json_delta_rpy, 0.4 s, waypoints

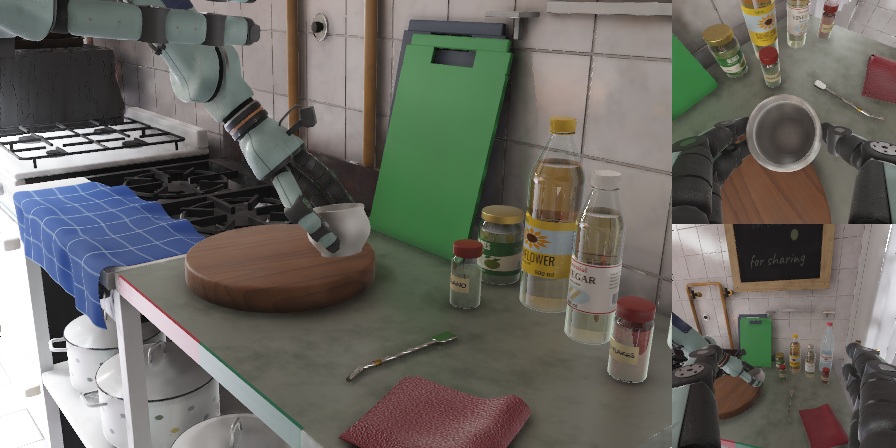R 560 85 427, 57 82 -7, 82 -57 -9, 152, tips 0 -92 177, 15 90 178, -15 90 178. L 636 475 116, 65 -1 -76, -1 -100 0, 79, tips 0 55 176, 15 -47 178, -15 -47 178. Camera 792 -493 429, -15 94 -30, 99 16 0

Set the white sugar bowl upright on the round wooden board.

{"right": {"position": {"x": -0.5, "y": 0.1, "z": 0.2}}, "left": {"position": {"x": -73.9, "y": 59.6, "z": 0.8}, "rotation": {"roll": 0.3, "pitch": 0.0, "yaw": 8.3}, "grip": 0.42, "thumb": {"thumb_x": 0.0, "thumb_y": -8.8, "thumb_z": -0.6}, "index": {"index_x": 0.0, "index_y": 6.8, "index_z": -0.8}, "middle": {"middle_x": 0.0, "middle_y": 7.3, "middle_z": -0.8}}}
